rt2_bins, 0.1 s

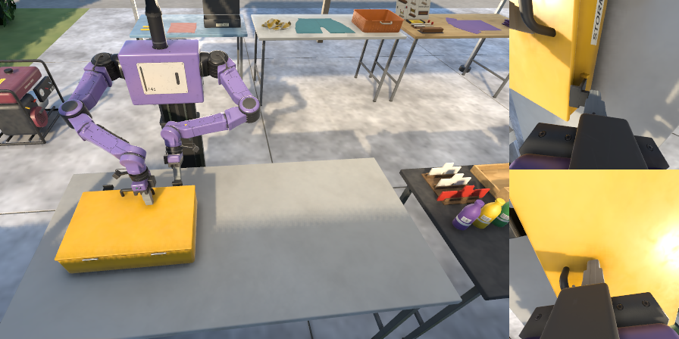R 600 -58 124, 15 6 -99, 99 -1 15, 0. L 469 41 102, 42 -1 -91, -91 1 -42, 0. Base. Camera 1343 246 999, -71 11 -70, 12 99 3

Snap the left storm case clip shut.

0 128 128 128 128 128 128 254 129 127 129 128 133 128 255 128 128 128
